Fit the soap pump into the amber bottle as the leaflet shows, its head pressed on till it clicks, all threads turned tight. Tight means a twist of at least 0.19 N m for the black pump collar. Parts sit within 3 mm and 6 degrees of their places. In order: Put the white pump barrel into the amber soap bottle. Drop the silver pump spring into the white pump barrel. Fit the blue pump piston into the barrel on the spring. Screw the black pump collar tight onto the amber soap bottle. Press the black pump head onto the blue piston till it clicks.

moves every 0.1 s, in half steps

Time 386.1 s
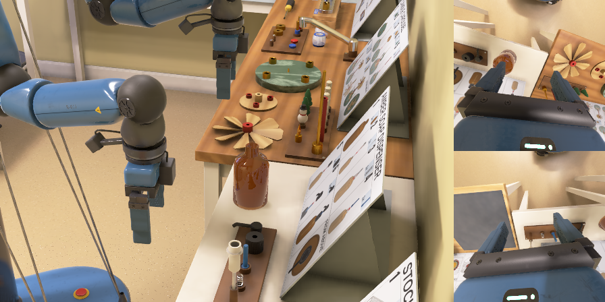C531 R470664468500600500512500599094e403621509 L503648570500600500512500599094e436612607

hold
B503498500
B509495500
B517490500
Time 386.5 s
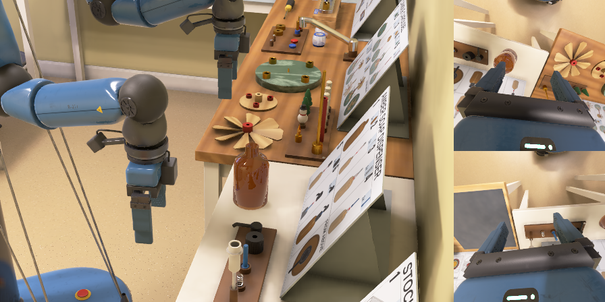C531 R472663467500600500512500599094e405621508 L504647569500600500512500599094e437612606

B523486500
B524485500
B521488500
B513493500
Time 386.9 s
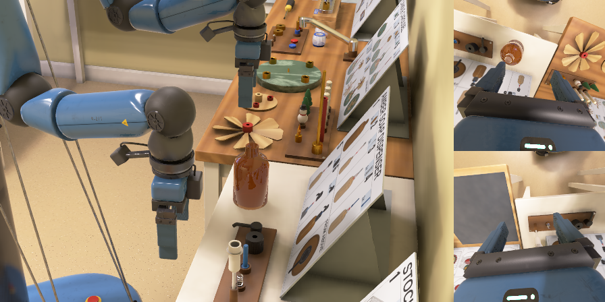C531 R483665458499600501512500599094e414621501 L515649561499600500512500599094e446612599

hold
hold
hold
hold
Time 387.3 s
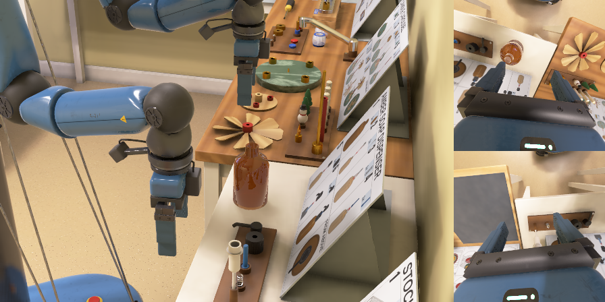C531 R481663460500600500512500599094e415621500 L513647563500600500512500599094e447612598

hold
hold
hold
hold
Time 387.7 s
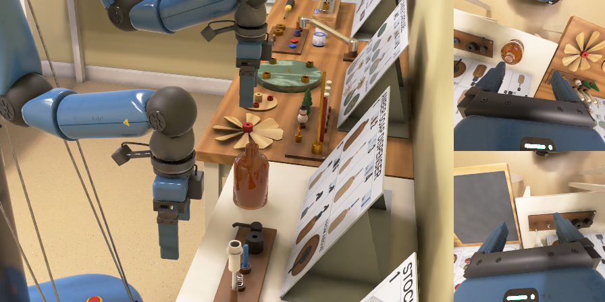C531 R482665459500600500512500599094e415621500 L515648561500600500512500599094e447612598

hold
hold
R506498500499498497460 L497500501498496499500
R518500499500496496460 L499506497494490498500
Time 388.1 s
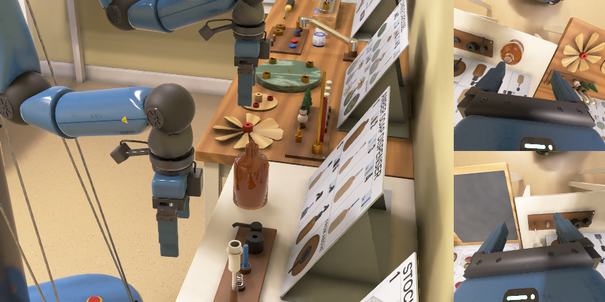C531 R482664460501600500511500599094e415621500 L514648562500600499511500599094e447612598

R536500497500494489460 L499512497491482494500
R551500497500492485500 L498516499490476494500
R564498498499488480462 L496518500485472494500
R572496499499486476500 L494516500483468493500
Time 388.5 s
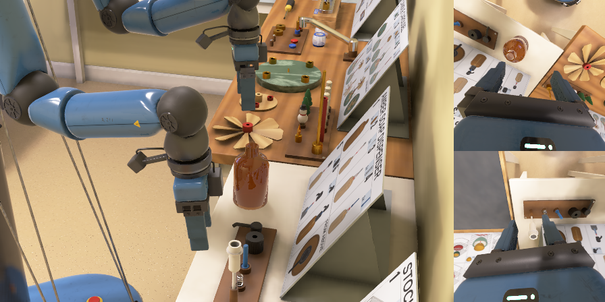C531 R495664459513599500503499600044e418620499 L513652561506599490491510599094e442615602

R566496501498488478500 L492518499483468493500
R556498499499490482500 L494518500483468495500
R539500499499492487500 L496518500483468495500
R522498498499496491500 L494518498482468497500
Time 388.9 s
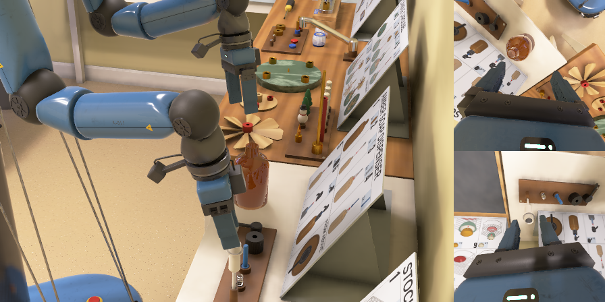C531 R506664459525597501496500600042e422619497 L512656561514597480467524591094e435619606

R509498499 L494518498482470497500
L494516500479470498500
L494516500479470498500
L494518500478470500500
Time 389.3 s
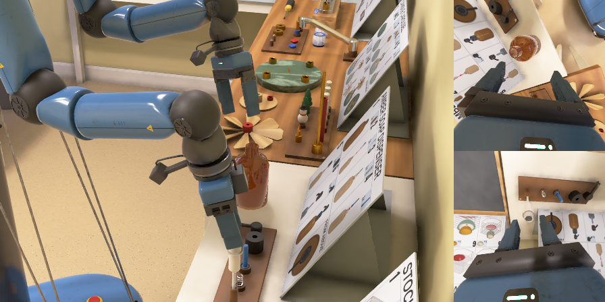C531 R506664459526597501496500600042e422619497 L511660561521593469448537577094e428621610

L494516500480472501500
R500500500 L494514500482474501500
L496510499487482501500
L498506499492490499500
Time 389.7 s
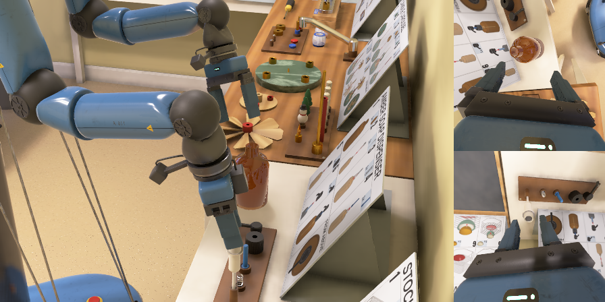C531 R506664459526597501496500600042e422619497 L510662561526589462436545562094e422623613

L500502500496494499500
hold
hold
R500510500 L498500499
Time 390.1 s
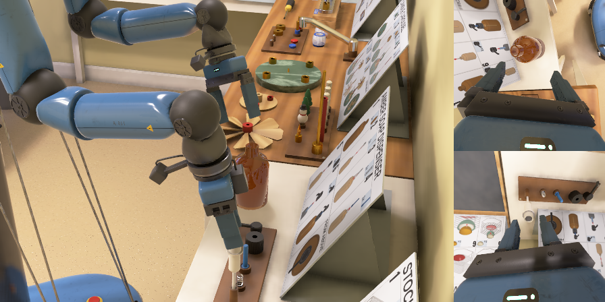C531 R506664459526597501496500600042e422619497 L510663561527588462435546560094e421623614

R502522501
R500526500
R500522500
R500512500
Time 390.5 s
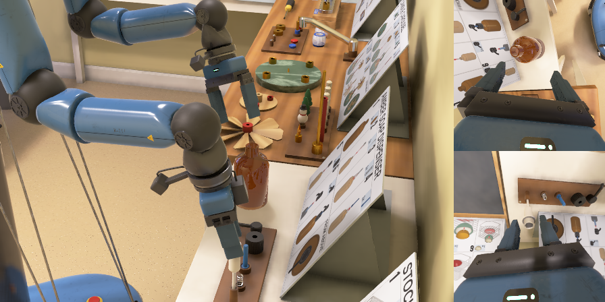C531 R506669459526597501496500600042e422619497 L510663561527588462435546560094e421623614

hold
hold
R500500500500500500473
hold
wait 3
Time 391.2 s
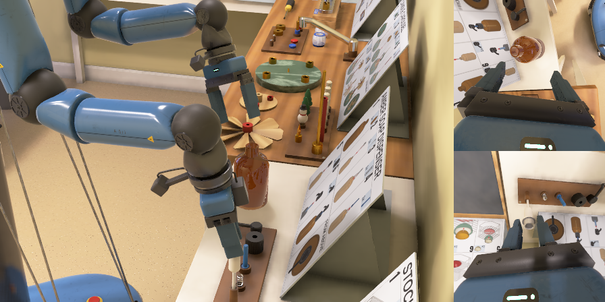C531 R507669459526597501496500600025e422619497 L510663561527588462435546560094e421623614

hold
hold
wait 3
R500486500 L500502500497498501500
R500470500 L500506500493494501500
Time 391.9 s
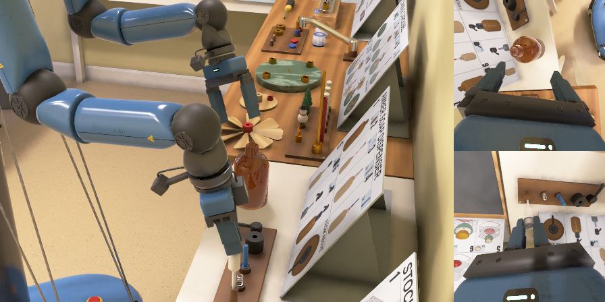C531 R507668459526597501496500600020e422619497 L510663561527588461434546560094e421623614

R500446500 L498510499486486503500
R499426502 L498512499481480505500
R499412504 L499514497479476504500
R500408511 L499518497476474505500
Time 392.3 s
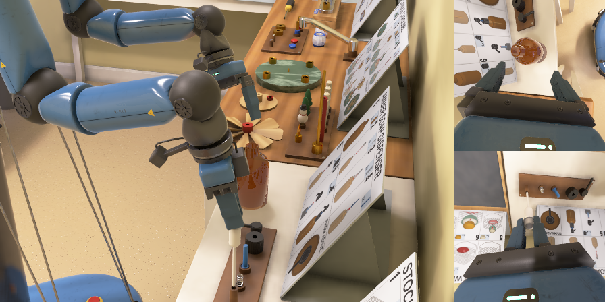C531 R506653459526597501496500600020e424618496 L510666560530584454426551544094e418623616

R504422532 L496518499476474505500
R507444557 L496518499476476505500
R511466580 L499518497474476507500
R511480595502498501500 L500518500473476508500
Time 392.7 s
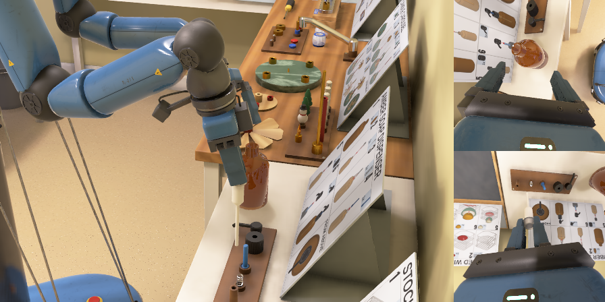C531 R508640470526597500496501600020e426617499 L509670559536575445417553518094e413624618

R511486601 L498516499475478509500
R513486600 L498516499475478509500
R513486600 L498518499473478508500
R512486600 L499518497473480508500
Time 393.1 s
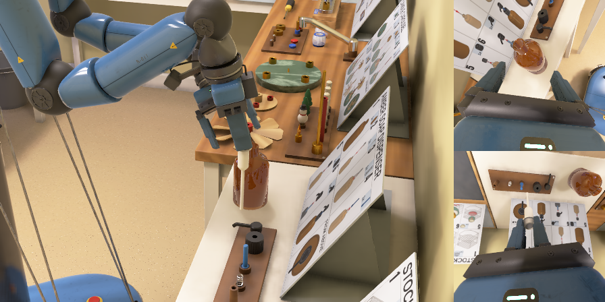C531 R511637493526597501496500600020e427618506 L509674559541566437412548493094e409624619

R512484600 L497516497472480510500
R513484600 L496516499472480510500
R513486600 L496518499472482510500
R513486600 L498516499471484512500
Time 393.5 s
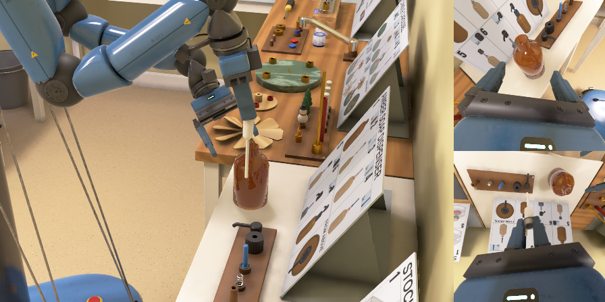C531 R513634515526597501496500600020e429617513 L509678559546555431412537471094e407624620

R511488601 L498516499471484512500
R512492600 L498516499471484512500
R510496593 L498516499471486514500
R510498582 L498516499471486514500
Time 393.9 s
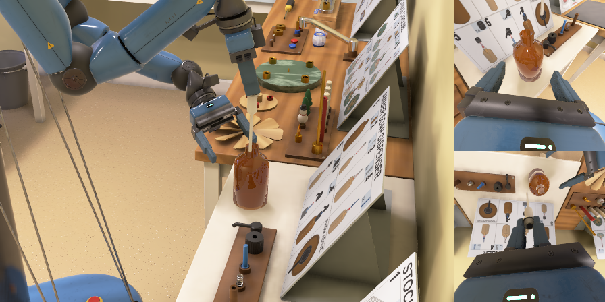C531 R516632536526597501495500600020e433615521 L508682559549544425413519454094e408624619

R508500559 L498514499473486513500
R505502536 L498514499476488512500
R500500515 L498510499482492508500
L498506499490496504500
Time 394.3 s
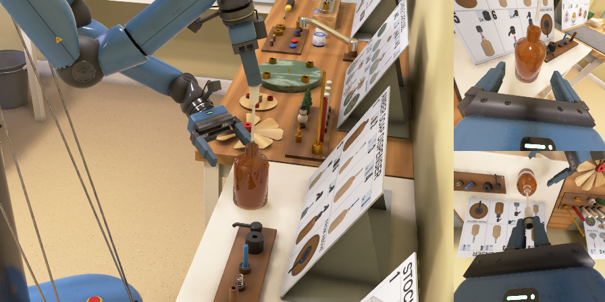C531 R517632546526597501495500600020e435614525 L508684559553535423417504445094e409624619

L498502499495498502500
hold
hold
R500500500
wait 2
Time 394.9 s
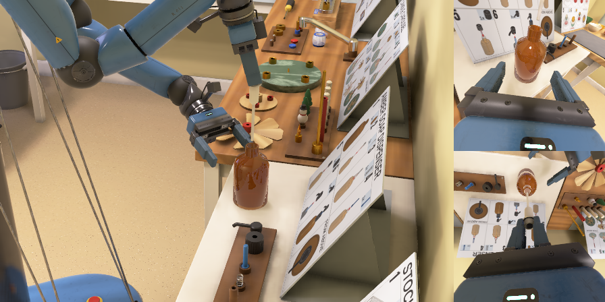C531 R517632546526597501495500600020e435614524 L508685559553533422417500444094e410624619

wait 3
R501498498 L501498498
hold
R500500500
hold
hold
R498510499 L505502493
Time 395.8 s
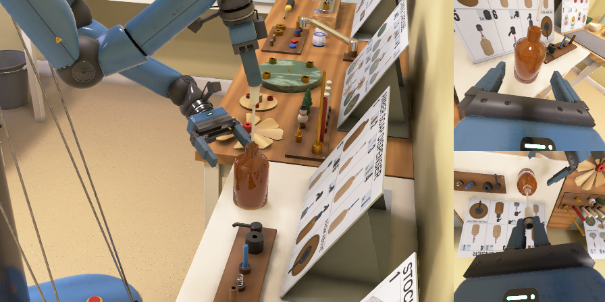C531 R517632545526597501495500600020e435614524 L508685558553533422417501444094e410624619

R497524501 L511508483
R499544502 L518512473
R500562500 L522514466501500503500
R501578498 L528516464
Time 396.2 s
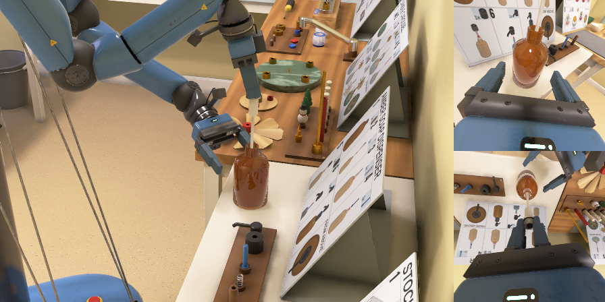C531 R517642546525597501495500600020e432616523 L512687553553534422417500444094e416624617

R500582500 L526516463
R500568500 L525516465
R500550500 L522514466
R498540499 L518512471
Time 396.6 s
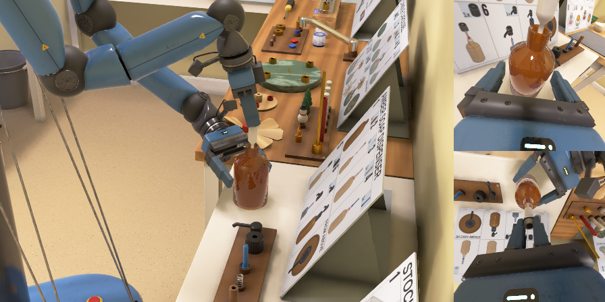C531 R517657545526597501495500600020e428617522 L517691545553534422417500443094e427622612

R497536501 L515510480
R499538502 L506504490
R500542500
R498532499 L500500500
